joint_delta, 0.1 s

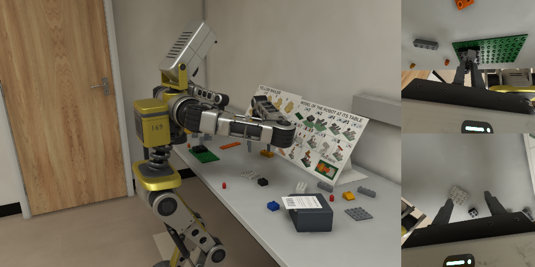R joints 78 41 -76 119 84 -99 8, 370 -130 112, 0 0 -100, 93 -37 0, 72. L joints 87 53 -96 126 102 -100 51, 267 213 87, -37 16 -92, -39 -92 0, 14. Torso joints 369. Base. Camera -376 -1285 644, 36 88 -32, 92 -39 -4

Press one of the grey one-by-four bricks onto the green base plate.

L477476501513506546626486 B500500500
